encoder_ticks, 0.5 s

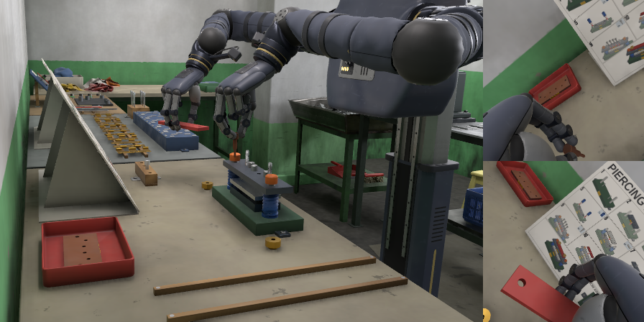R joints 101 68 -109 131 57 -55 55, 465 -213 152, 0 1 -100, 95 32 0, 30, tips 15 24 124, 24 69 125, 7 69 125, -10 42 56, -22 42 51. L joints 83 37 -82 126 51 -93 82, 474 81 185, -1 0 -100, -100 5 1, 5, tips 14 -35 124, 24 -54 126, 6 -56 125, -10 -42 56, -22 -41 51. Torso joints 727. Base. Camera 917 945 352, -46 -86 -23, -89 46 3
3202,2820,803,3535,2700,1417,2679,30,15,24,124,24,69,125,7,69,125,-10,42,56,-22,42,51,2992,2470,1118,3483,2631,994,2986,5,14,-35,124,24,-54,126,6,-56,125,-10,-42,56,-22,-41,51,727,0,0,2048

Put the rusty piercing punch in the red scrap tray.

3204,2821,804,3536,2702,1415,2678,15,18,55,112,22,52,120,6,52,119,-10,42,57,-22,42,51,2970,2481,1096,3239,2604,1146,2852,0,17,-50,119,22,-45,123,6,-50,122,-10,-44,55,-21,-41,51,727,0,0,2048
